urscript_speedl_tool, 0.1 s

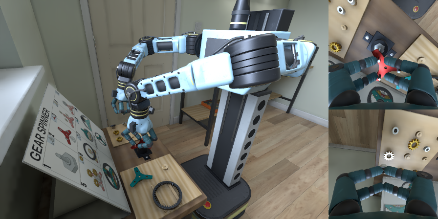R -208 380 670, -20 97 -16, 62 0 -79, 2, tips 19 -9 110, 19 10 110, -19 6 107, -19 -6 107. L -78 392 462, -2 100 3, 89 3 -45, 11, tips 19 9 110, 19 -19 110, -19 -18 110, -19 10 110. Base. Camera 449, 1 46 89, 100 -3 0

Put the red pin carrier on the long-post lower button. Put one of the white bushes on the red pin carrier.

speedl(in_tool([0.000, 0.000, 0.000, 0.00, 0.00, 0.00]), a=5) # right
rq_move(255) # right
set_thumb([0.000, 0.000, 0.000]) # right
set_index([0.000, 0.000, 0.000]) # right
set_middle([0.000, 0.000, 0.000]) # right
set_ring([0.000, 0.000, 0.000]) # right
speedl(in_tool([0.064, -0.032, 0.012, 0.00, 0.00, 0.00]), a=5) # left
rq_move(255) # left
set_thumb([0.000, 0.000, 0.000]) # left
set_index([0.000, 0.000, 0.000]) # left
set_middle([0.000, 0.000, 0.000]) # left
set_ring([0.000, 0.000, 0.000]) # left
set_base([0.000, 0.000, 0.00])
